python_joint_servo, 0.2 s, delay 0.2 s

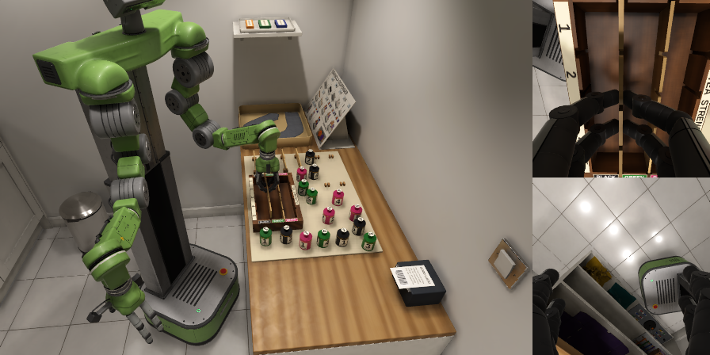R joints 55 -22 84 49 124 143 -101, 311 -525 133, 0 0 -100, -98 17 0, 126, tips 18 -74 147, 18 74 147, -18 74 147, -18 -74 147. L joints -7 -31 60 86 117 153 -28, 400 148 94, 1 -3 -100, 88 48 0, 0, tips 18 6 146, 18 -8 146, -18 -7 147, -18 7 146. Torso joints 792. Base. Camera 816 -801 992, -31 71 -63, 91 41 0
right.servo_j([0.959, -0.388, 1.459, 0.853, 2.167, 2.491, -1.760])
right.gripper.move(0.126)
right.move_thumb(0.018, -0.074, 0.147)
right.move_index(0.018, 0.074, 0.147)
right.move_middle(-0.018, 0.074, 0.147)
right.move_ring(-0.018, -0.074, 0.147)
left.servo_j([-0.130, -0.538, 1.052, 1.509, 2.043, 2.678, -0.490])
left.gripper.move(0.000)
left.move_thumb(0.018, 0.006, 0.146)
left.move_index(0.018, -0.008, 0.146)
left.move_middle(-0.018, -0.007, 0.147)
left.move_ring(-0.018, 0.007, 0.146)
torso.move(0.792)
base.move(0.000, 0.000, 0.000)

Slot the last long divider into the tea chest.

right.servo_j([0.958, -0.393, 1.463, 0.855, 2.166, 2.492, -1.761])
left.servo_j([-0.147, -0.531, 1.024, 1.481, 2.096, 2.584, -0.407])
left.move_thumb(0.018, -0.016, 0.134)
left.move_index(0.018, 0.023, 0.127)
left.move_middle(-0.018, 0.026, 0.125)
left.move_ring(-0.018, -0.023, 0.127)
